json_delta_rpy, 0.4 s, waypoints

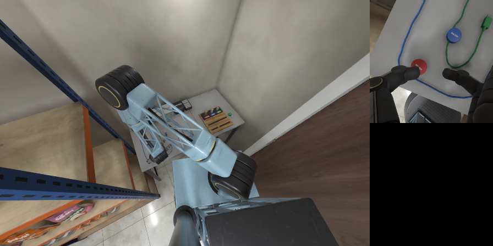R 348 384 837, 35 25 -90, 63 -77 3, 43, tips 0 -34 158, 30 124 157, 0 32 160, -30 124 157. Base. Camera 7 194 1827, 52 -8 -85, -14 -99 0

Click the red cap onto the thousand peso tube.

{"arm": {"position": {"x": -13.9, "y": 22.6, "z": -10.1}, "rotation": {"roll": 0.4, "pitch": -0.1, "yaw": 0.1}, "thumb": {"thumb_x": 0.0, "thumb_y": -0.2, "thumb_z": 0.1}, "index": {"index_x": 0.0, "index_y": 0.1, "index_z": 0.0}, "middle": {"middle_x": 0.0, "middle_y": 0.4, "middle_z": 0.3}, "ring": {"ring_x": 0.0, "ring_y": -0.7, "ring_z": 0.4}}, "base": {"forward": 0.1, "left": 0.0, "turn_left": 0.1}}
